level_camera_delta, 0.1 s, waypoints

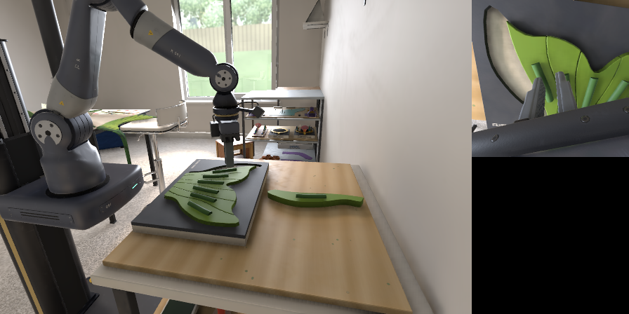R -30 266 675, 0 100 0, 17 0 -98, 18. Base. Camera 348, -2 35 94, 100 4 0

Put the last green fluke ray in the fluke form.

R558497459500510500500 B500500500
